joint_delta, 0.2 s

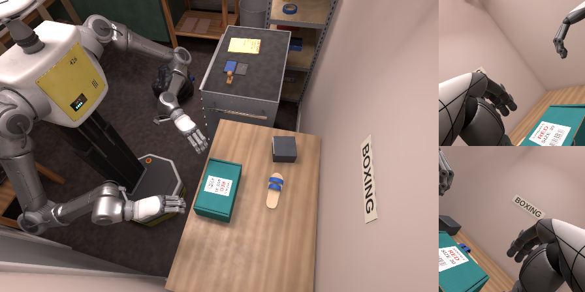R joints 2 36 -12 126 31 -42 8, 600 -259 253, 51 26 -82, 73 37 57, 55, tips 13 15 134, 24 86 135, 6 86 135, -11 87 131. L joints 36 40 -69 120 -20 -53 74, 578 1 254, 49 -29 -82, -71 42 -57, 55, tips 13 -15 134, 25 -86 135, 7 -86 135, -11 -87 132. Torso joints 927. Base. Camera 882 -419 1083, -22 47 -85, 94 33 -6

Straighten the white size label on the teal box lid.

done
